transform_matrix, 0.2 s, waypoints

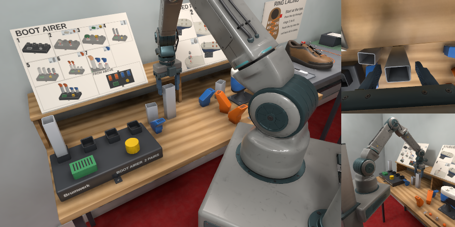R 511 -260 144, 0 1 -100, -53 -85 -1, 72. Base. Camera 80 495 603, 41 -72 -56, -88 -46 -5
matrix: 0.846 -0.533 0.003 0.511 -0.533 -0.846 0.007 -0.260 -0.001 -0.007 -1.000 0.144; gripper: 0.072
base: 0.000 0.000 0.000

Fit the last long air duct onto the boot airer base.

matrix: 0.846 -0.533 0.004 0.511 -0.533 -0.846 0.005 -0.260 0.001 -0.007 -1.000 0.127
base: 0.000 0.000 0.001
